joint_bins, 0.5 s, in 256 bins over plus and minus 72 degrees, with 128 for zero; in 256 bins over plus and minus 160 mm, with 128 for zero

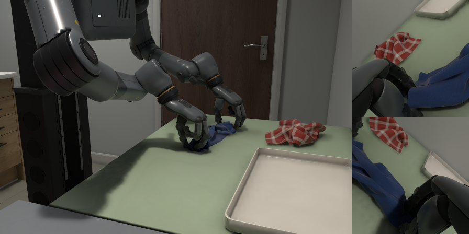R joints 36 36 -96 118 -8 -85 105, 359 7 17, 3 1 -100, 100 2 3, 20, tips 17 27 124, 25 63 125, 6 63 124, -13 40 67. L joints -19 45 -30 124 3 -51 40, 410 231 16, 0 0 -100, -99 13 0, 37, tips 17 -18 124, 26 -72 125, 6 -70 125, -13 -40 67. Torso joints 724. Base. Camera 641 -837 333, -36 90 -26, 93 37 0

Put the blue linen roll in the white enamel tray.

129 128 129 127 129 129 127 8 128 133 128 127 121 128 128 122 128 128 128 128 127 128 128 129 128 128 128 53 128 124 128 127 134 128 128 134 128 128 128 128 128 128 128 128
